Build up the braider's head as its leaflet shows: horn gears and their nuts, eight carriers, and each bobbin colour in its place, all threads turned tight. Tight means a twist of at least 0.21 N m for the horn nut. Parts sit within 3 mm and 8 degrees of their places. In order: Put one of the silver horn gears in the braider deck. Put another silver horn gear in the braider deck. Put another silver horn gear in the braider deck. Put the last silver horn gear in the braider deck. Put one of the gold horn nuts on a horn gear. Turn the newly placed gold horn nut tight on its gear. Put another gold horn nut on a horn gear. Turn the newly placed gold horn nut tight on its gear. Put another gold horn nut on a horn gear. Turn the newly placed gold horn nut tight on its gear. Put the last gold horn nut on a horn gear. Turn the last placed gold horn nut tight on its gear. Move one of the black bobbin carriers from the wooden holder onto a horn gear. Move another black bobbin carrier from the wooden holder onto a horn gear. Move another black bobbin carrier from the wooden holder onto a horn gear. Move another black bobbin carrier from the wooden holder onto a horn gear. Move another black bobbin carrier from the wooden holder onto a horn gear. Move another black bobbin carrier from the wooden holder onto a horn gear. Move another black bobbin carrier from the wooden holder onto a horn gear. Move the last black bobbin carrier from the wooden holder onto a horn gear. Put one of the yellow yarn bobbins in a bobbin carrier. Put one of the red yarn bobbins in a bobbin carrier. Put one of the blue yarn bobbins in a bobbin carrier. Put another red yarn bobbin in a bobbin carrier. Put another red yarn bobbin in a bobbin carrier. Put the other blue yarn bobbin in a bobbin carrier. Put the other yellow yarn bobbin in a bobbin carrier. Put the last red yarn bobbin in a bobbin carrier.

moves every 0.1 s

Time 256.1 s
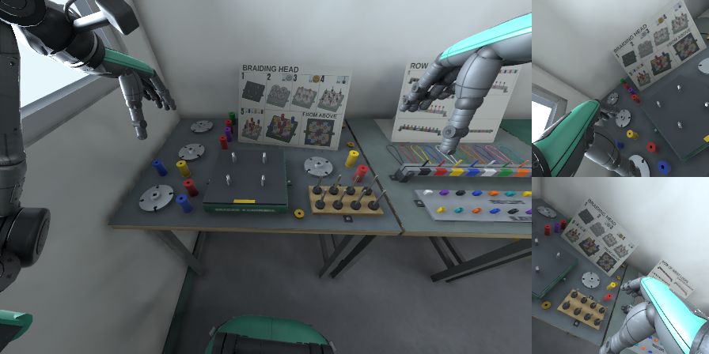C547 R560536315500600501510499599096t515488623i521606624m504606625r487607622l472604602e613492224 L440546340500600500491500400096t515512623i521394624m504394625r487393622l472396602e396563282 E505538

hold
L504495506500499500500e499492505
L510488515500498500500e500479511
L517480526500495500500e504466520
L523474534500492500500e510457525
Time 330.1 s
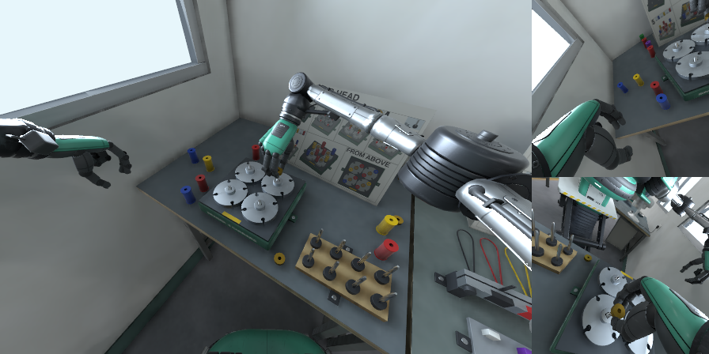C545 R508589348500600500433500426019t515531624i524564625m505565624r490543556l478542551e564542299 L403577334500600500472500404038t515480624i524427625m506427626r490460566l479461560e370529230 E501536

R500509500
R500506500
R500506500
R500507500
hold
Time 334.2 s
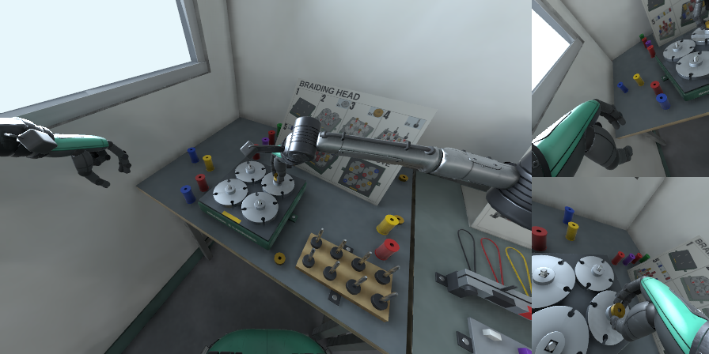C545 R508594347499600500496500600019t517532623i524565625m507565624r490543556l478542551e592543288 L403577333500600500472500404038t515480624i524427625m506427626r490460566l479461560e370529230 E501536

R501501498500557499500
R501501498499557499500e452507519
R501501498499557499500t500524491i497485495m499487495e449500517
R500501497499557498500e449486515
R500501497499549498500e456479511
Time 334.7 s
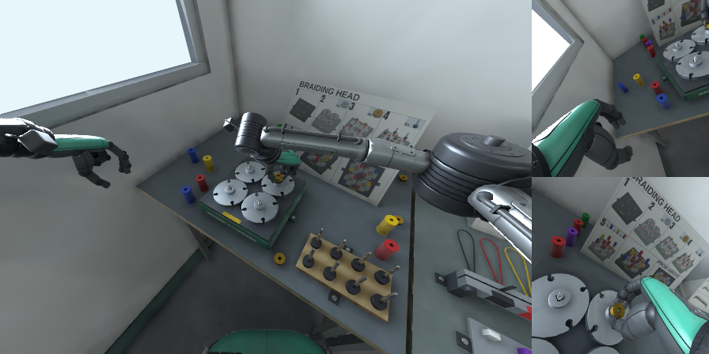C545 R508594347499600500580500560019t518531624i523565625m506564624r490543556l478542551e569544297 L403577333499600500472500404038t515480624i524427625m506427626r490460566l479461560e370529230 E501536

R501500497499530498500
Rt498524491
R502501497500502500500
hold
hold
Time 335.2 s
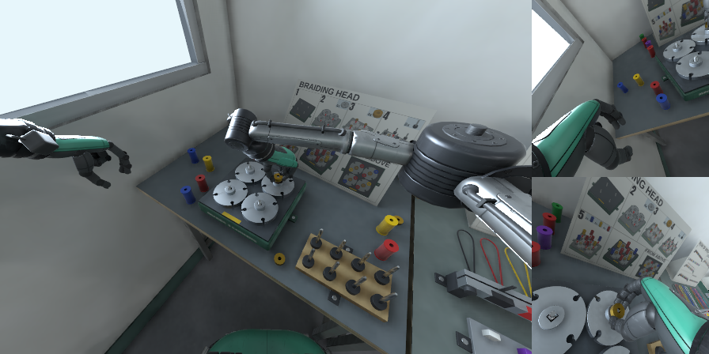C545 R508594347500600501589500546019t518531624i523565625m506564624r490543556l478542551e562540299 L403577333500600500472500404038t515480624i524427625m506427626r490460566l479461560e370529230 E501536

R501501499499499500500t497521492i498487496m500490496e500495501
R501502501499498500500t498509498i499495499m500496499e500493501
R501502500499497500500t500499500i500501500m500501500e502494500
R501502500499493500500t501499500i500502500
R502502500500476500500t501499500i500502500m500502500
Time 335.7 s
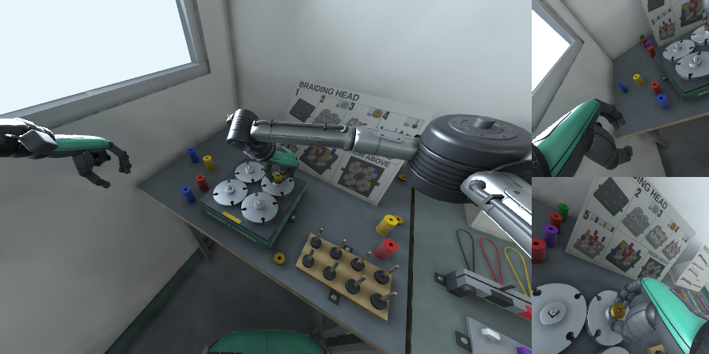C545 R508594348500600500586500550022t518529624i523566625m506565624r490543556l478542551e563538299 L403577334500600500472500404038t515480624i524427625m506427626r490460566l479461560e370529231 E501536

R502502500500458500500t500498500i500502500m500502500
R503500499500448500500t499496500i500504500m500504500r500500501e547489489
R503499499500445500500t497494499r500497503l500499501
R502498499500444501500t497495500m500503501r500498506l501498505e548491482
R500499500500444501500t498498500m500502501r500499504l500498504
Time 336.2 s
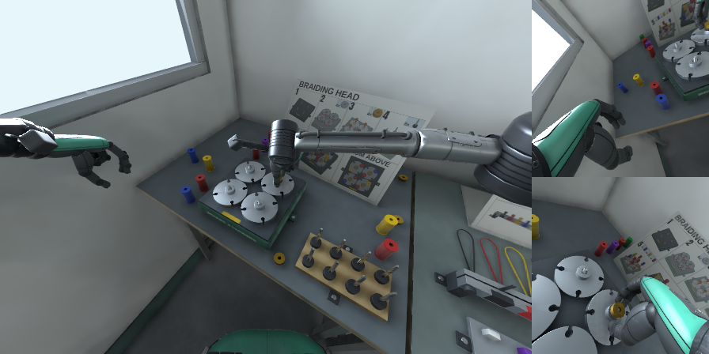C545 R509595348501600499511501599033t516522624i523570625m506570625r490540560l478540554e583534294 L403577333500600500472500404038t515480624i524427625m506427626r490460566l479461560e370529230 E501536

R500499500500444501500r500500506
R500499500500445501500t499500500i501501500m500501500l501498503e530499482
R501499500500449502500r500500504l501499503
R501498501500453502500r500500502
R500499501500455502500
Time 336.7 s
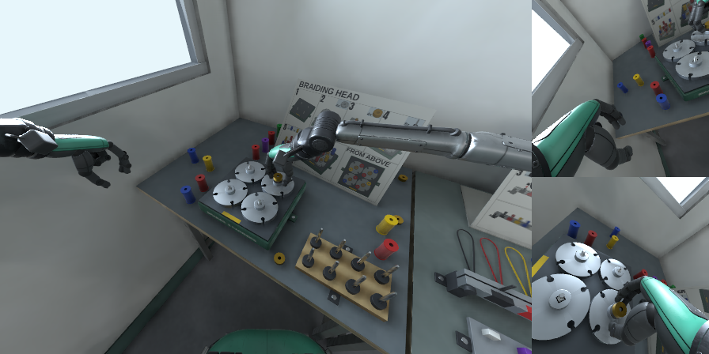C545 R509595348501600499430501572034t515522624i524571625m506571625r490540565l479538558e596534286 L403577333500600500472500404038t515480624i524427625m506427626r490460566l479461560e370529230 E501536

R500499502500455502500r500500501l500500501
R500499502500455502500l500500501
R500499501500452501500
R499499500500449501500l500501501e473514515
R498500500500447501500
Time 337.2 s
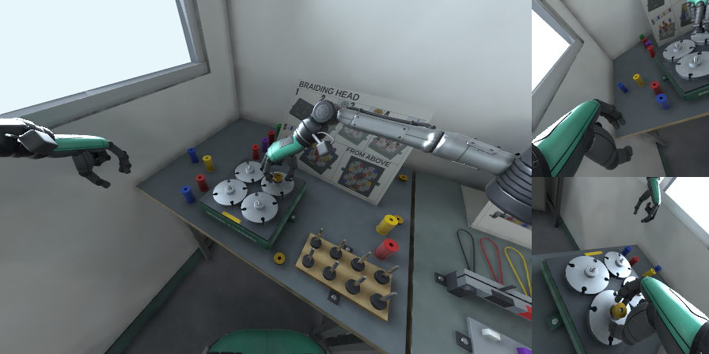C545 R509595348501600500400501497034t515522624i524571625m506571625r490540566l479539559e590541289 L403577333499600500472500404038t515480624i524427625m506427626r490460566l479461560e369529230 E501536

R498499501500446501500
R498500500500445501500
R498500500500446500500e439496518
R499500499500463500500
R500498500500484499500
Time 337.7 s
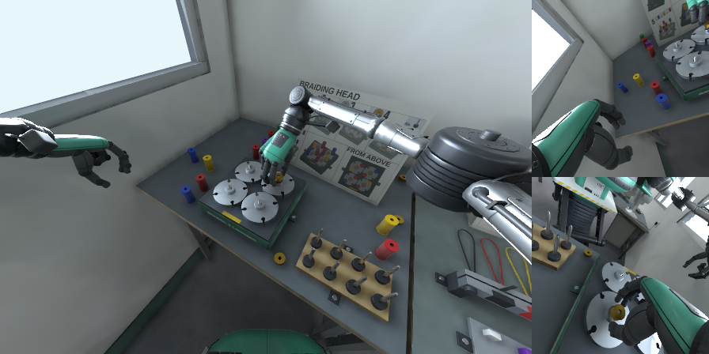C545 R508595348499600500430499428034t515522624i524571625m506571625r490540566l478539559e566542298 L403577333500600500472500404038t515480624i524427625m506427626r490460566l479461560e370529230 E501536

hold
hold
hold
hold
R499499500t500501500i500499500m500498500
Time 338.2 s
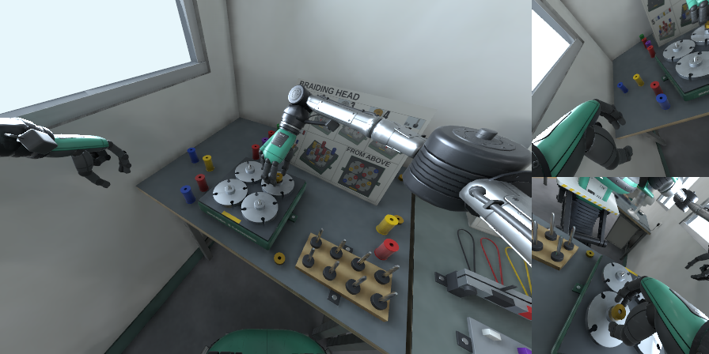C545 R508595348500600500432500427034t515522624i524571625m506571625r490540566l478539559e565542299 L403577333500600500472500404038t515480624i524427625m506427626r490460566l479461560e370529230 E501536

R499497501t500507500i500493500m500493500
Rt500506500i500494500m500495500
Rt500508499i499497500m500497499r500500499l500500499
Rt500499500i500499500m500499500r499500500l501500500
Ri500496500m500496500
hold
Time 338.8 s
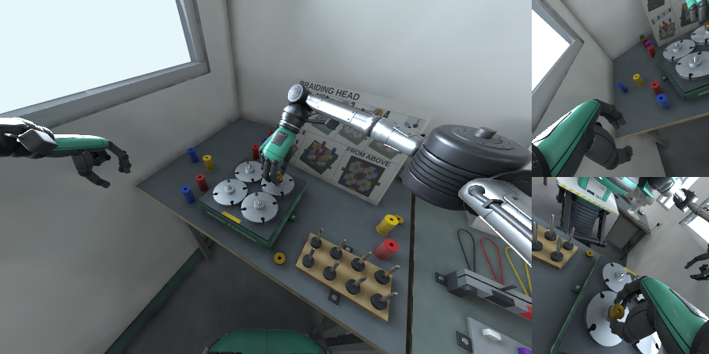C545 R508594348500600500432500427024t515527624i524566625m506565625r490540566l479539559e564541299 L403577333500600500472500404038t515480624i524427625m506427626r490460566l479461560e370529230 E501536

R500499499500503500500t500500501i499500500m500498500
R501500500500521500500t501512497i499496498m500497498r501500499l500500499
R502500501500541500500t502523493i498491497m500492496r501500497l500500497
R503500500500554500500t503529489i498487496m500489495e560500481
R502499499500556500500t504526490r500500497
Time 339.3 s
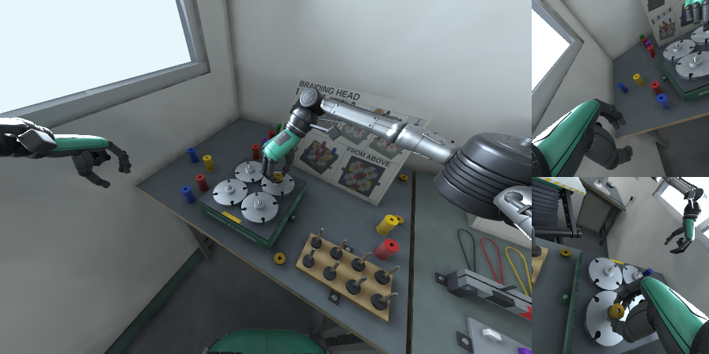C545 R508594348501600500406501465018t514530623i523564625m506562624r490540564l479539557e579543294 L403577333500600500472500404038t515480624i524427625m506427626r490460566l479461560e370529230 E501536

R502499499500556500500t504526491i498484495m499487495r500500497l501501498
R502499498500554500500t505525491l501501498e539484480
R502499498501550501500r500500497l501501498
R501499498501546501500t505523492i498485495m500488495r500500497l500500498
R501499498500545500500t504521493i498487496m500490496l500500498
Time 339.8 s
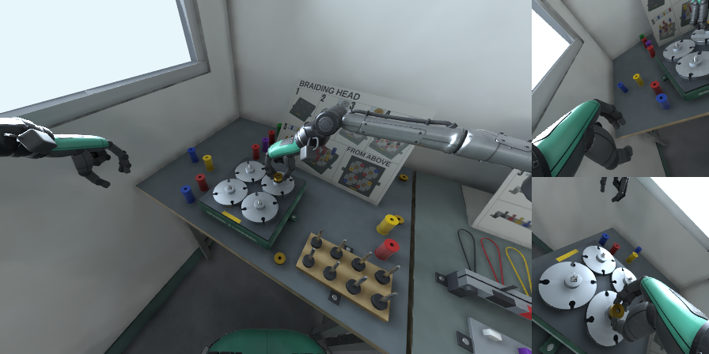C545 R509594348500600500414500550018t514530624i524564625m506562624r490540560l479540554e596535286 L403577333500600500472500404038t515480624i524427625m506427626r490460566l479461560e370529230 E501536

R501499498500545500500t504520494r500501497l500500498
R501500498500547500500t504519494i498488496m499491496l500501498
R501500498500550499500t504518494
R500500498500554499500t503517494r499501499
R500500499500556499500m500492496l500501499
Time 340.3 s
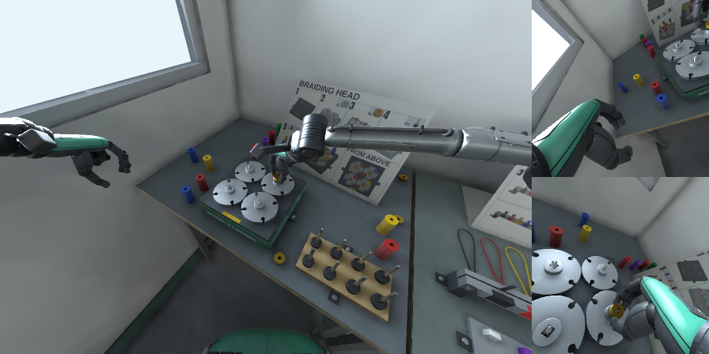C545 R509594348500600499479500598018t515530624i525564625m506561624r490541557l479541551e592532289 L403577333499600500472500404038t515480624i524427625m506427626r490460566l479461560e370529230 E501536

R500499499500557499500r499501499e458502521
R499499499500557498500t503520494i497487496m500492497r500501499
R499499499500557498500t503521493m500492497
R499500500500557498500r500501500e449507514
R498500500500554499500e449500511
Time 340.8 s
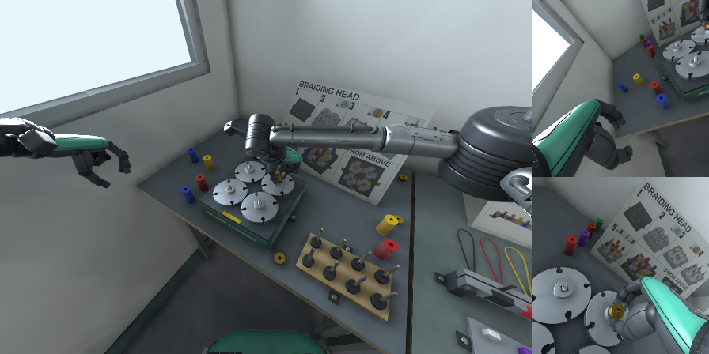C545 R508594348499600500569501572018t515529624i524563625m506561624r490542556l478542551e570535298 L403577333499600500472500404038t515480624i524427625m506427626r490460566l479461560e370529230 E501536

R499499500500537499500
R499499500500517499500
hold
hold
hold
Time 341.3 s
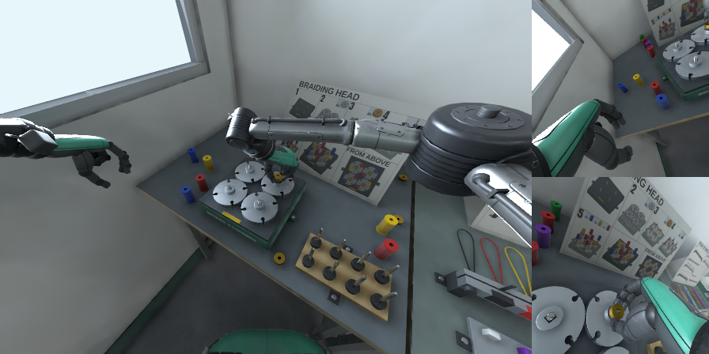C545 R508594347500600500589500546018t514529624i523563625m506561624r490543556l478542551e562535299 L403577333499600500472500404038t515480624i524427625m506427626r490460566l479461560e370529230 E501536

R500499501500499500500t502511497i499494498m500496498
R500499501500498500500t500501500i500499500m500499500
R500499501500497500500t500499500i500501500m500501500
R500500500500493500500t500499500i500502500m500502500
R500500500500476500500t500499500i500502500m500502500e518490497
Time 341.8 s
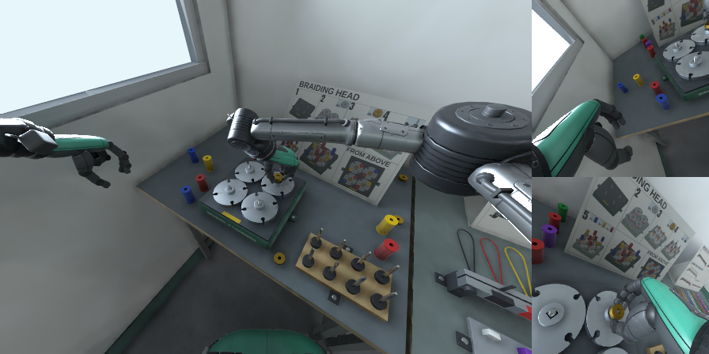C545 R508594348500600500587500550022t514527624i524565625m506563625r490543556l478542551e563534299 L403577333500600500472500404038t515480624i524427625m506427626r490460566l479461560e370529230 E501536

R501500501500458500500t500498500i500503500m500503500
R502499500500448500500t501494500i500505500m500508500r500498502l500499501
R502500499500446501500m500509500r500499504l501498505e547493486
R502499500500445501500t501497500m500505500r500497505l500498504
R501499500500444501500r500499506l501498504e545496480
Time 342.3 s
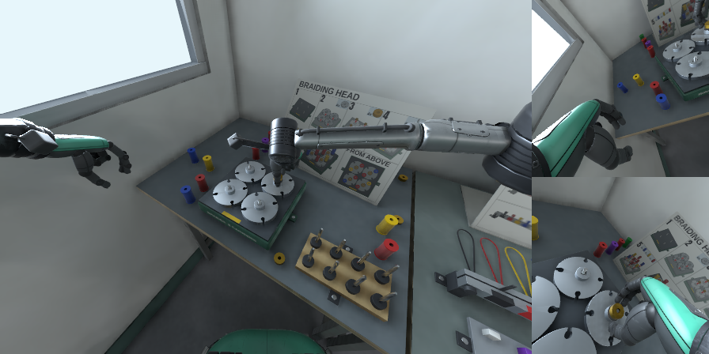C545 R509594348501600500511500599035t515522624i524571625m506572625r490540561l478540555e582530294 L403577333500600500472500404038t515480624i524427625m506427626r490460566l479461560e370529230 E501536

R500499500500445501500t500501500l500499505
R500500500500446501500m500500501r500501503
R500499501500450502500r500500502e522499486
R500499501500454502500r500500502e513497491
R500499501500457502500
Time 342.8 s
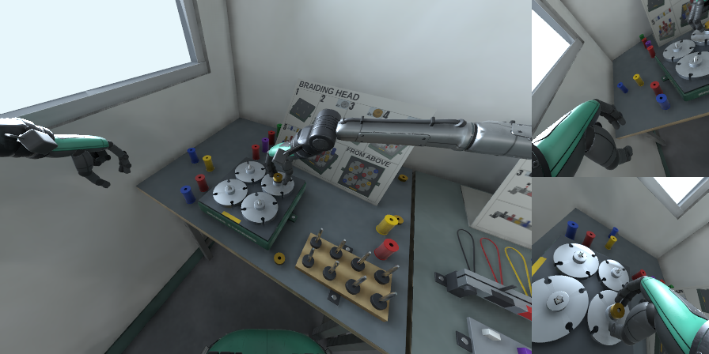C545 R509594348501600500431501573034t515522624i524571625m506572626r490540565l478539559e596529286 L403577333500600500472500404038t515480624i524427625m506427626r490460566l479461560e370529230 E501536

R500500501500458501500
R499499502500458501500e495526504
R499500501500454501500
R499501500499449501500
R498500500500445501500
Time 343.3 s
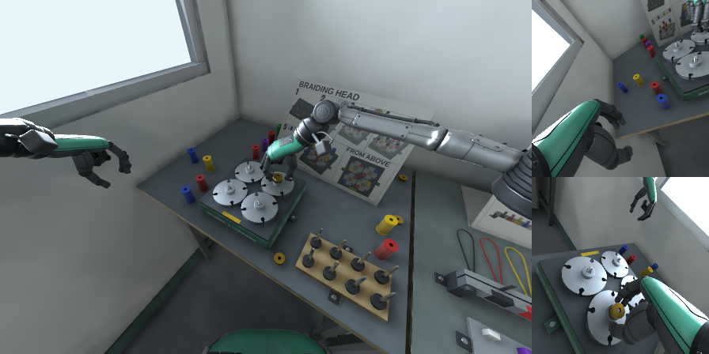C545 R508594348500600500400500501034t515522624i524571625m506572626r490540566l478539559e591539289 L403577333499600500472500404038t515480624i524427625m506427626r490460566l479461560e369529230 E501536

R497500500500444501500
R498500500500444500500
R498500499500446499500
R499499499500462499500
R500499499500482499500
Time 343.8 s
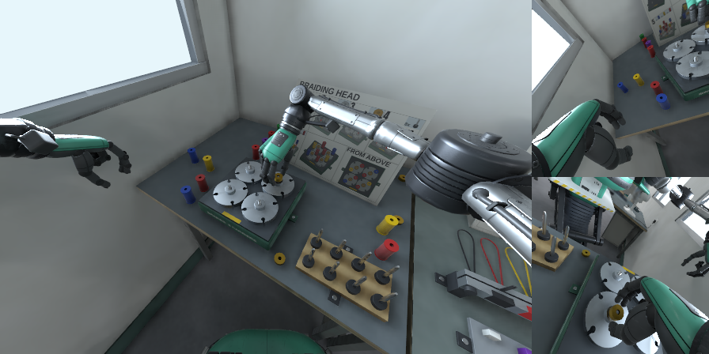C545 R508594348499600500430500428034t515522624i524571625m506572626r490540566l478539559e567543298 L403577333500600500472500404038t515480624i524427625m506427626r490460566l479461560e370529230 E501536

hold
hold
hold
Rt500504500i500496500m500495500
Rt500510500i500490500m500489500
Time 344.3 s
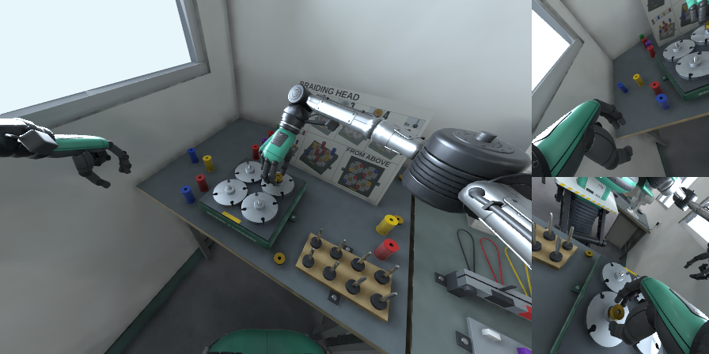C545 R508594348500600500431500427030t515524624i524569625m506569626r490540566l478539559e565543298 L403577333500600500472500404038t515480624i524427625m506427626r490460566l479461560e370529230 E501536

Rt500505499i500498500m500497499
Rt499500500i500499500m500498499
Rt500501500i500498500m500498500
Rt501513497i499492498m500492498r500500499l501500499
Rt502524493i498487497m499487496r500500497l501500497
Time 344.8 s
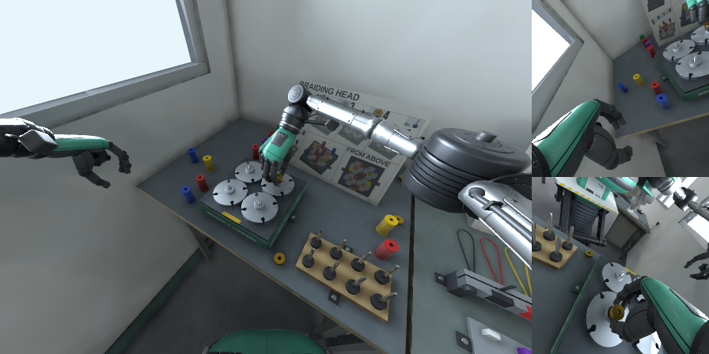C545 R508594348500600500431500428021t515528624i524564625m506563625r490540565l479539559e565543298 L403577333500600500472500404038t515480624i524427625m506427626r490460566l479461560e370529230 E501536

Rt503530489i498485495m499486494
R500499500500508500500t503528489r500500497
R501499501500528500500t503527490r500500497l501501498e533499493
R501499500500546500500t503525491m500490495l501501498
R502499500500555500500t503523492i497487496m500491496r500500497l500501498
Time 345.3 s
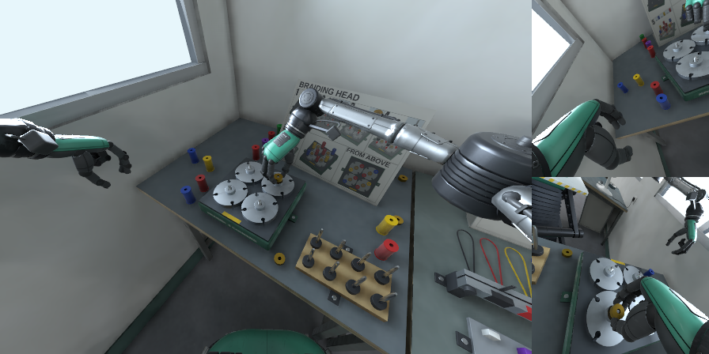C545 R508595348501600500407501463018t514530624i525564625m506561625r490540561l479540555e576543296 L403577334500600500472500404038t515480624i524427625m506427626r490460566l479461560e370529230 E501536

R502499500500556500500t503521493m500492497r500500497l500500498e553494478
R502499500500555500500t503519494i498488496m500492497l500500498
R502499500501553501500t503517494i498489496m500493497r500501498l500501498
R502499499501549501500t503517495i498489497r500501498l500501498e524479486
R502499499501545500500t503516495
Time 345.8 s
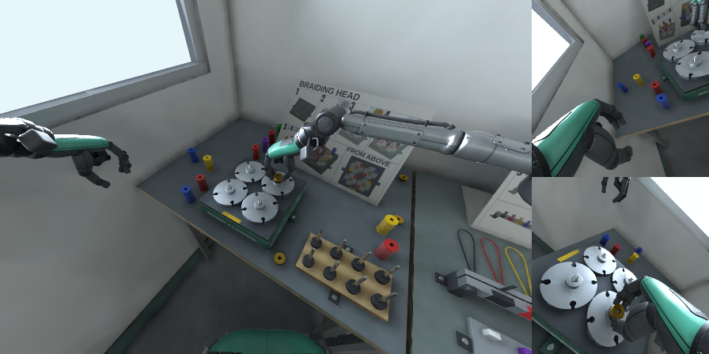C545 R508594348500600500410500543018t514530624i524564625m506562625r490541558l479541552e595537287 L403577333500600500472500404038t515480624i524427625m506427626r490460566l479461560e370529230 E501536

R502499499500544500500t504517495m500492497r499501499l500501499e506486496
R502499499500545500500t504517495i498487496
R502500499500548499500
R501500499500552498500r500502499
R501499499500555498500
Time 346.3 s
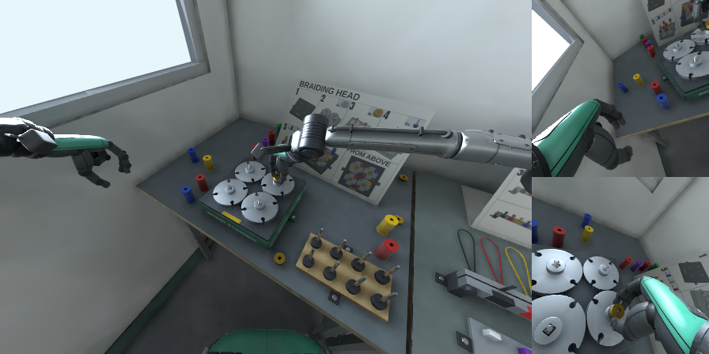C545 R509594348499600499477501597018t514530624i525565626m506562625r490543556l478542551e594533288 L403577333500600500472500404038t515480624i524427625m506427626r490460566l479461560e370529230 E501536

R501500499501556499500e463500520
R501500500501557498500t503516495i497488496
R500499500500557498500
R500499500499557498500t503516495m500494498e449507517
R499500500500556498500e449504513
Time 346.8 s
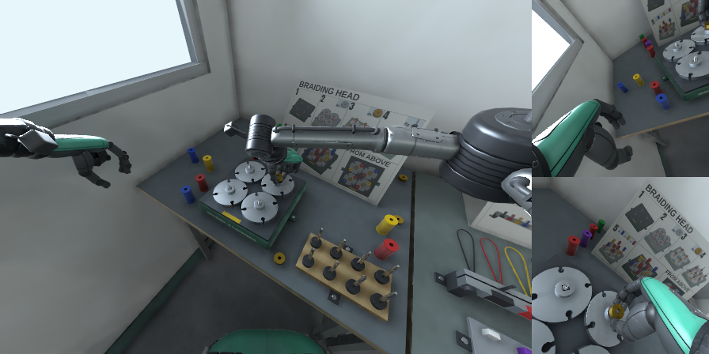C545 R508594348499600500567501574018t514529624i524564625m506560625r490543556l478542551e574535297 L403577333499600500472500404038t515480624i524427625m506427626r490460566l479461560e370529230 E501536

R499499500500550498500e454498509
R499499500500531499500t504518495i498490497
R500499500500512499500
hold
hold
R500499500500499500500t503511497i499493498m500497498
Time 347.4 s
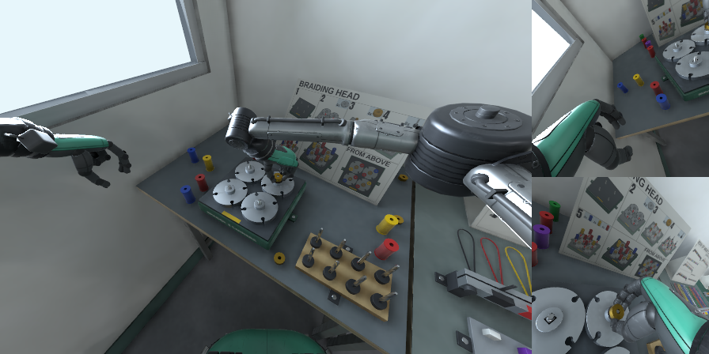C545 R508594347500600500589500545018t514529624i524563625m506561625r490543556l478542551e561535299 L403577333500600500472500404038t515480624i524427625m506427626r490460566l479461560e370529230 E501536

R500499500500498500500t502505499i500497499m500499499
R500499500500497500500t500499500i500501500m500500501
R500499501500493500500m500501500
R501500501500477500500t500499500i499501500m500501500
R501500501500459500500t500498500i500502500m500502500e535488493
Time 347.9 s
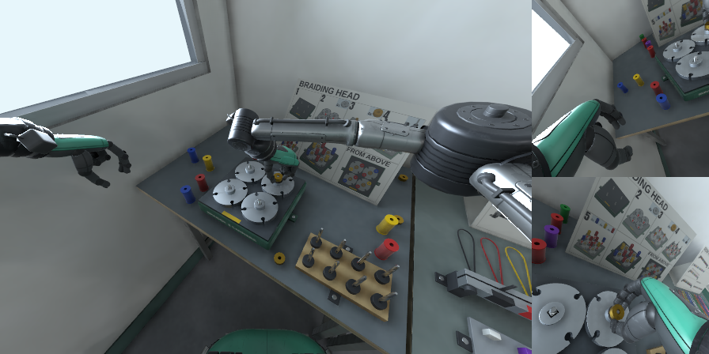C545 R508594348500600500582500557023t514527624i524565626m506563625r490543556l478542551e565534299 L403577333500600500472500404038t515480624i524427625m506427626r490460566l479461560e370529230 E501536

R502499500500448500500t500497500i500504500m500504500
R502499499500445501500t500494500i500505500m500509500r500498504l501498502
R502500499500445501500i500504500r500499503l501497503e546494483
R501500500500445501500t501498500m500505500r500498507l501498506
R500499500500445501500t501501500m500501500r500500504l500499505
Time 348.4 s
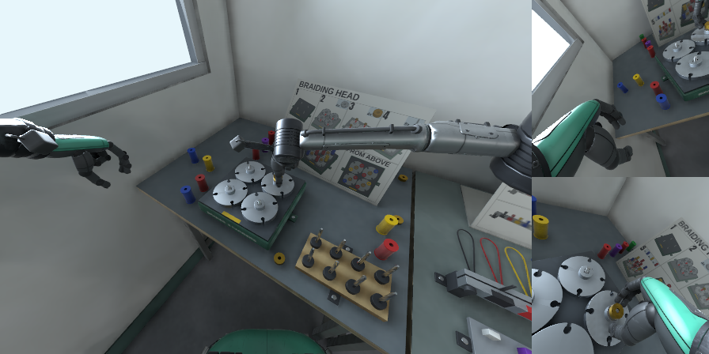C545 R509594348501600500504500600036t514521625i524571626m506572625r490542560l479539554e586530292 L403577333500600500472500404038t515480624i524427625m506427626r490460566l479461560e370529230 E501536

R500500500499445501500r500500504e531500482
R500500501500450501500r500500502l500500502
R500499502500455502500r500500502l500500502e513496491
R500499501500457502500
R500499501500458501500r500499501
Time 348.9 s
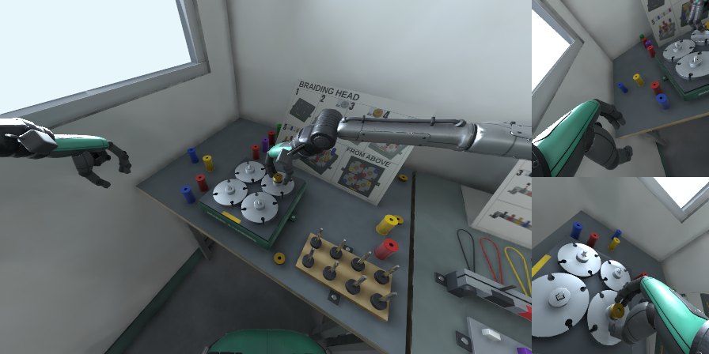C545 R509594348501600500433501574034t515522625i524571626m506572625r490541564l478539559e596530286 L403577333500600500472500404038t515480624i524427625m506427626r490460566l479461560e370529230 E501536

R499500501500458501500r500499501
R498500501499454501500e487533508
R499500501499449501500
R499501500499445501500r500500501
R498499500500444501500
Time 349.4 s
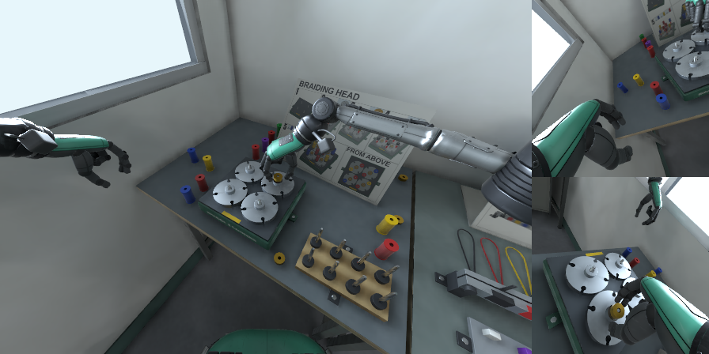C545 R508594348501600500400501493034t515522625i524571626m506572625r490540566l478539559e587542291 L403577333499600500472500404038t515480624i524427625m506427626r490460566l479461560e369529230 E501536

R497500499500444500500
R498500499500446500500e439497519
R499499499500462500500
R500498500500482499500
hold
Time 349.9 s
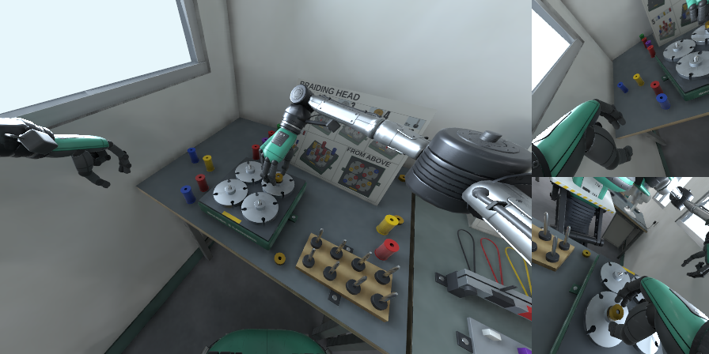C545 R508594348499600500429499430034t515522625i524571626m506572625r490540566l478539559e566542298 L403577333500600500472500404038t515480624i524427625m506427626r490460566l479461560e370529230 E501536

hold
hold
hold
Rt500502500i500498500m500498500
Rt500508500i500494500m500492500
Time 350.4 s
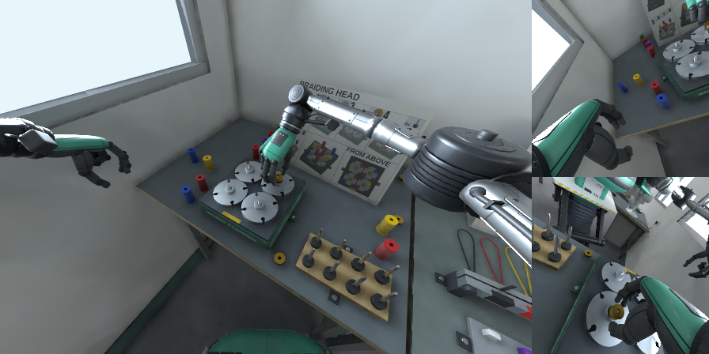C545 R508594348500600500430500429034t515522625i524571626m506571625r490540566l478539559e565542298 L403577333500600500472500404038t515480624i524427625m506427626r490460566l479461560e370529230 E501536

Rt500505500m500490500
Rt500505500i500494500m500494500
Rt500501500
Rt501510498i499495499m500496498r500500499
Rt502521493i499491497m500491496r500500497l501500497
R500500500
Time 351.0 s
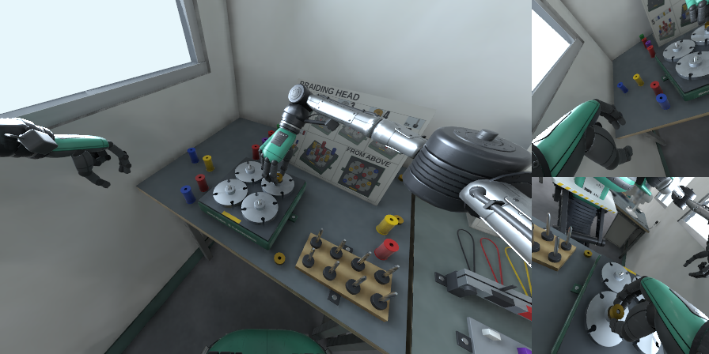C545 R508594348500600500430500429021t515528624i524564626m506563625r490540565l478539559e565542298 L403577333500600500472500404038t515480624i524427625m506427626r490460566l479461560e370529230 E501536

R500500500500502500500i499491497m500490496r500500497
R500500499500518500500t501518494r500500497l501501497
R501500499501538500500t501518495
R502500500501552500500m499492497r500500497e558500482
R502499500500556501500t503521494i498490497m499491496r500500497l500500498
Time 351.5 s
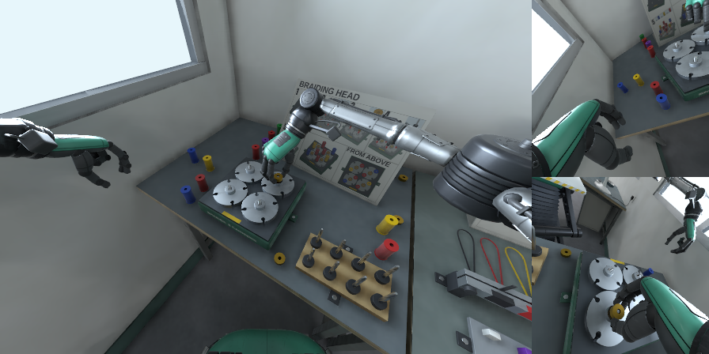C545 R508595348501600500407501464019t514529624i525564625m506563625r490540561l479540554e579543295 L403577333500600500472500404038t515480624i524427625m506427626r490460566l479461560e370529230 E501536

R502499500500555501500t504522493i498489497m499489496l500500498
R501500500500553501500t504523492i497488496m500488495r500501497l500500498e537486481
R501499499500549500500t504522492m500489495l500501498
R501499499500546500500t503521493m500490496
R501500499500544500500t503520493i498488496r499501499
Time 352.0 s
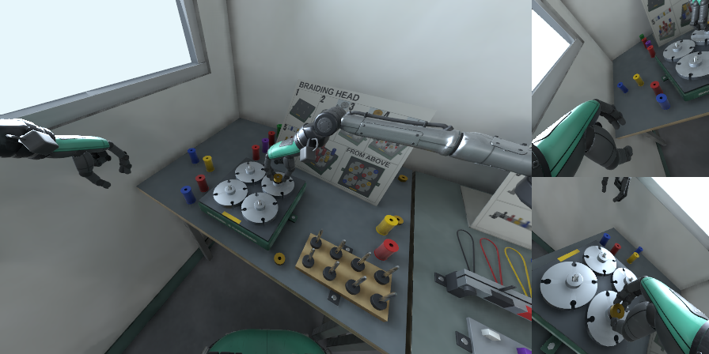C545 R509595348501600500413501550019t515530624i524564625m506563625r490541557l479541551e596536286 L403577334500600500472500404038t515480624i524427625m506427626r490460566l479461560e370529230 E501536

R501500499500544500500
R501500499500545500500
R501500499500548499500t504519494m500490496r500501499l500501500
R501500499500552498500
R501500500500555498500t503518494r500501499
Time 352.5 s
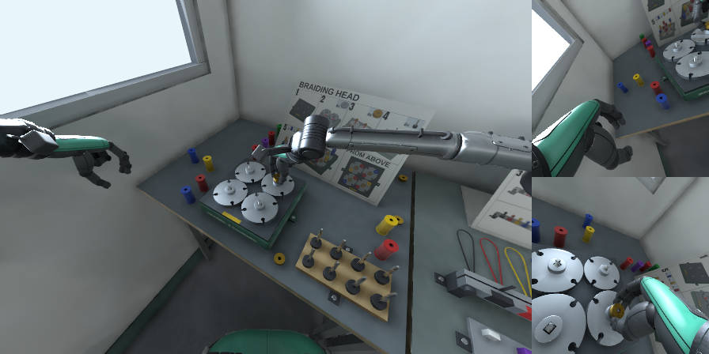C545 R509594348499600499476501597019t515530624i525565625m506563625r490542556l478542551e593533289 L403577334500600500472500404038t515480624i524427625m506427626r490460566l479461560e370529230 E501536

R500500500501556498500m500491496
R500500500501557498500e454504521
R500500500500557499500
R500500500499557499500t503520494i497489497e449506515
R499500500499556498500e449497511
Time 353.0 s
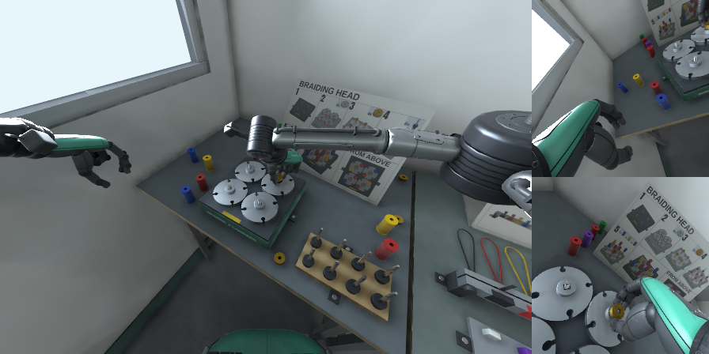C545 R508594348499600500558501581019t515529624i525563625m506562625r490543556l478542551e572536298 L403577333500600500472500404038t515480624i524427625m506427626r490460566l479461560e370529230 E501536

R499499500500545498500t504522493e458492507
R500499500500524498500
R500499500499508499500
hold
Rt504520494
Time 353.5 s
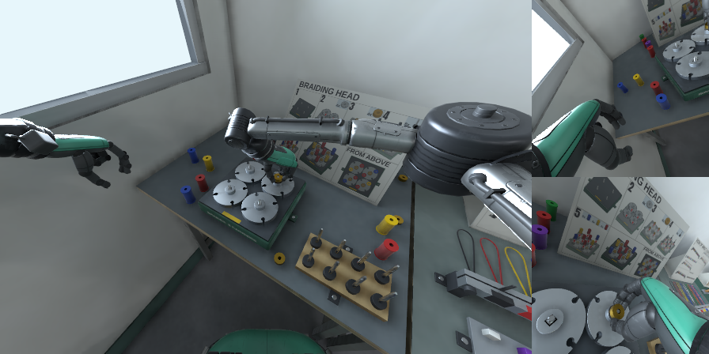C545 R508594348500600500590500543019t515529624i524564625m506562625r490543556l478542551e561535300 L403577333500600500472500404038t515480624i524427625m506427626r490460566l479461560e370529230 E501536

Rt503513496i498493498m500495498
R500500500500499500500t501505499i499498499m500498499
R500500500500498500500t500499500i500501500m500501500
R501500500500497500500t500499500i500501500m500501500
R501500500500493500500t500498500i500502500m500502500
R501500500500476500500t500498500i500502500m500502500
